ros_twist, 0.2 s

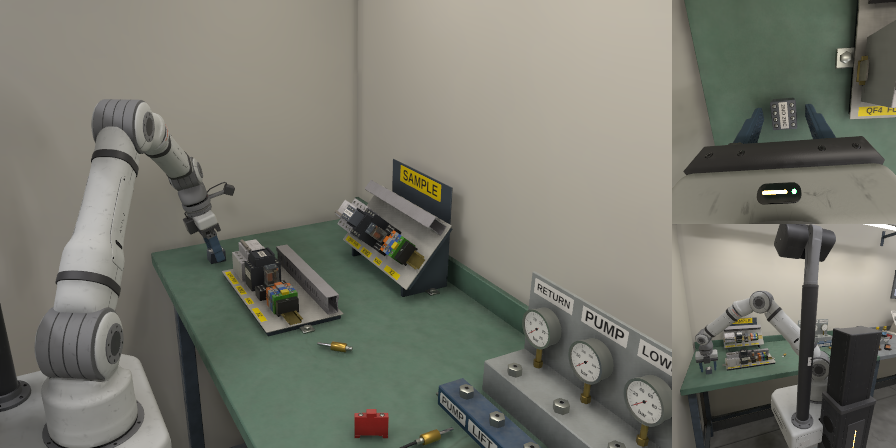R 430 511 906, 26 1 -96, 2 -100 0, 60. Base. Camera 24 -1026 1595, 41 84 -37, 90 -44 -1

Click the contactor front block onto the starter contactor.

twist: {linear: {x: 0.002, y: 0.003, z: -0.016}, angular: {x: 0.00, y: 0.00, z: 0.00}}
gripper: {position: 0.021}
cmd_vel: {linear: {x: 0.000, y: 0.000}, angular: {z: 0.00}}
